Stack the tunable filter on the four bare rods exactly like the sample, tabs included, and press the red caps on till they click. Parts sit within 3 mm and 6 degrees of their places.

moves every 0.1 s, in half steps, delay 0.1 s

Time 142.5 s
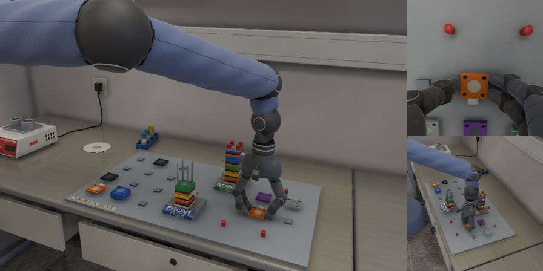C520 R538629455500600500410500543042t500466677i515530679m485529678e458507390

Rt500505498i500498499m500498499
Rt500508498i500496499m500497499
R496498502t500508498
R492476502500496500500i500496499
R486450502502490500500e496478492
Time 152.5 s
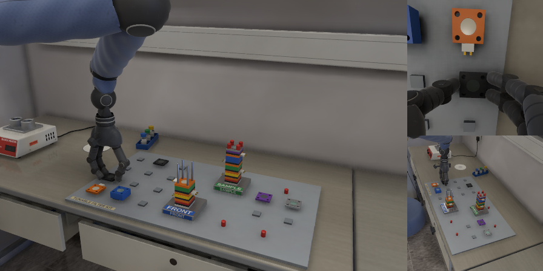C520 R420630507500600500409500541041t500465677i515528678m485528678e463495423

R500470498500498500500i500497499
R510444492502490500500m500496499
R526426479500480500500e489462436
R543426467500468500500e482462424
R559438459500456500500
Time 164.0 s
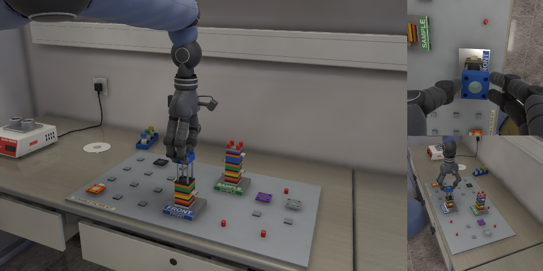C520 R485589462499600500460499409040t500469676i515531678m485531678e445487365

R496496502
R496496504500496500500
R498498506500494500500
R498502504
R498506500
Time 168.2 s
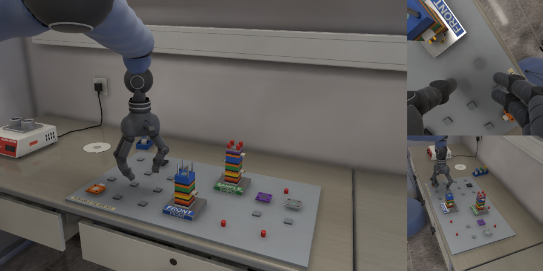C520 R449610475500600500407500463055t500461677i515538678m485538678e450490374

R413520528500556500500
R413522528500556502500e519498546
R413522528502554502500
R415520528502552502500
R421520524500550502500
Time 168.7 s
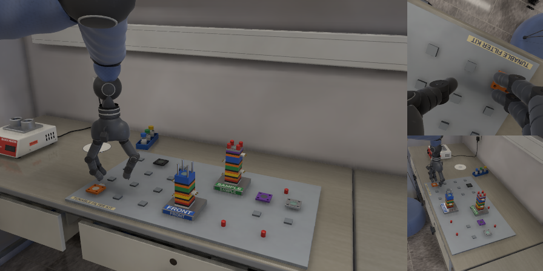C520 R426616482500600500401500514055t500461677i515538678m485538678e456490390

R436514521500540500500
R454508515500528500500e511502534
R474504507502516502500e502502506
hold
hold
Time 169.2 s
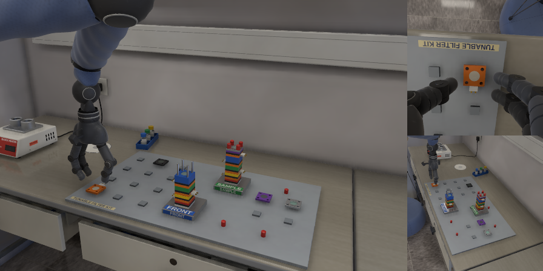C520 R414620486500600500409500541055t500461677i515538678m485538678e459490400

hold
hold
hold
R498498502
hold
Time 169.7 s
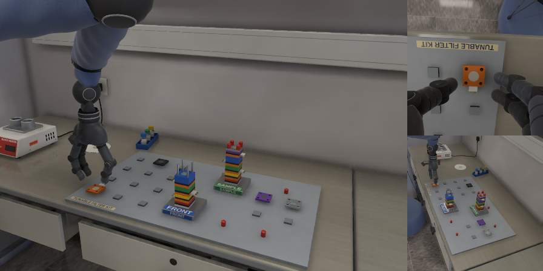C520 R414620486499600501409499541055t500461677i515538678m485538678e459490400

hold
hold
R498514498t500503500i500498500m500498500
R500530494t500506499i500495499m500496499e502538486
R500536494t500502500i500498500m500499500e502554486
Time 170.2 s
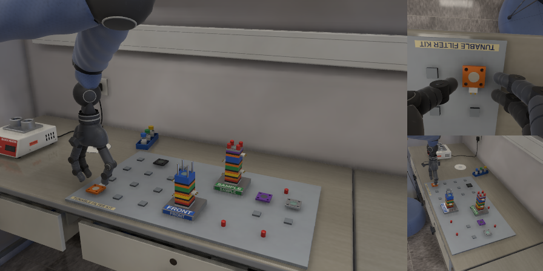C520 R414622486499600500409499541053t500462677i515537678m485537678e459491400

R500534496t500499500i500500499e502546488
R498524500i500502500
R496516500
hold
hold
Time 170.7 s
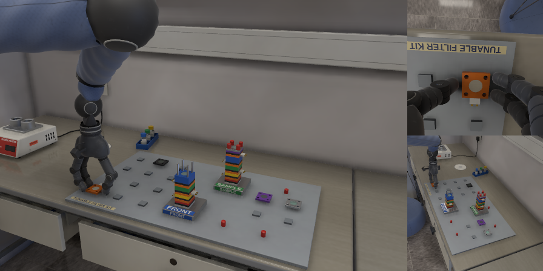C520 R414630485499600500409499541052t500462676i515536678m485536678e460499399

R498500500
hold
Rt500504500i500496500m500496500
Rt500505500m500495500
Ri500495500
Rt500505500i500496500m500495500
Rt500505500i500496500m500495500
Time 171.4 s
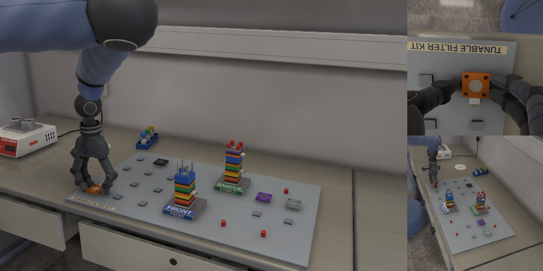C520 R415630485500600500409500541047t500464677i515533678m485533678e460499399

Rt500505500i500496500m500495500
Rt500506499i500496500m500495500
Rt500501499i500496500m500499500
Rt500502499i500500501
Rt500505498i500499499m500498499
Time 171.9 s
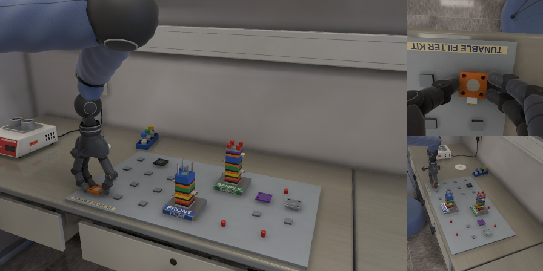C520 R415630485500600500409500541042t500464677i515528678m485528678e460499400

R496496500t500508499i500498499m500497499
R500478498500502500500
R510454496500508500500t500506499
R536436489500524500500t500505499i500496499m500496499
R564432481500540500500
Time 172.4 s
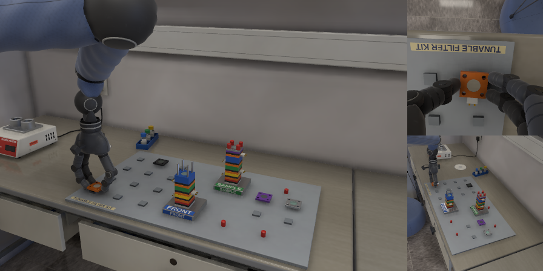C520 R416625485500600500410499543040t500466677i515529678m485528678e459498397

R579436474500550500500e468484417
R583442472498556500500e470488427
R585444474498556500500e473496435
R583446474498556498500e475498443
R583444474498556498500
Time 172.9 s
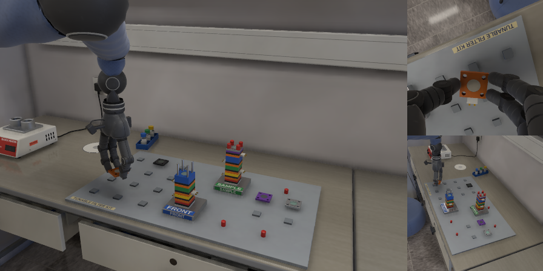C520 R439608478499600501443498582040t500466677i515529678m485528678e450493373

R583444474498556498500
R585444474498556498500
R585446472498554498500e485494472
R585450472498554498500e488484480
R585456474500556498500e490478490
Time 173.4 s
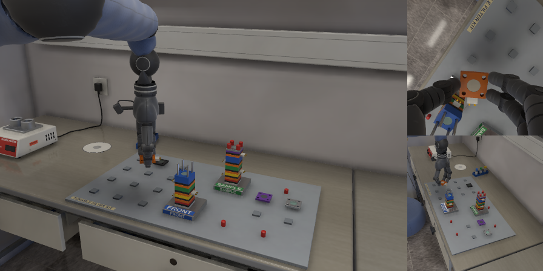C520 R463593470499600501492499600040t500466677i515529678m485528678e445492365

R581472474498554498500e494480494
R579486474498552498500e498490500
R562502481498542498500e502500504
R542510487500528498500
R518506494500512498500
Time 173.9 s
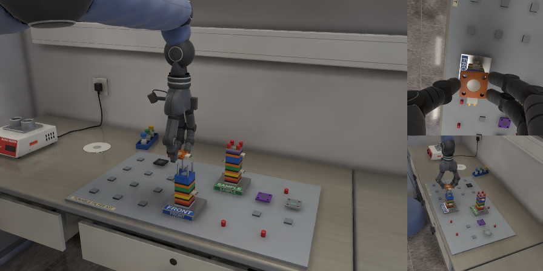C520 R484589464499600501537499593040t500466677i515529678m485528678e445489364

hold
R496496500498500498500
hold
R496500500500500498500
R498506502500498498500
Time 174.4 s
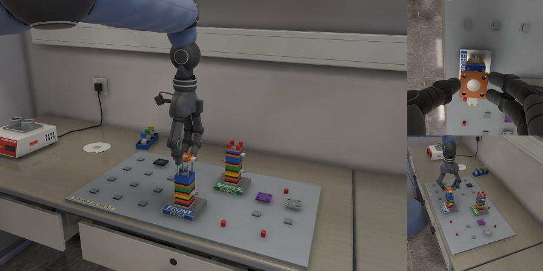C520 R485590463500600500540500592040t500466677i515529678m485528678e445490364

R500510502500494500500
R500510502
R498508502
R498508502
R496506500
